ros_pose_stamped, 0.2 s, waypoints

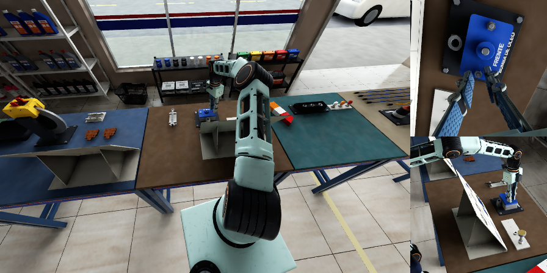R 677 -148 85, 0 1 -100, 94 34 0, 22. Camera -9 114 726, 58 -17 -79, -29 -96 0
pose: {position: {x: 0.6768, y: -0.1478, z: 0.0851}, orientation: {x: -0.573, y: -0.819, z: -0.002, w: 0.002}}
gripper: {position: 0.0222}

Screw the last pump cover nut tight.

pose: {position: {x: 0.6769, y: -0.1482, z: 0.0842}, orientation: {x: -0.346, y: -0.938, z: -0.005, w: 0.004}}
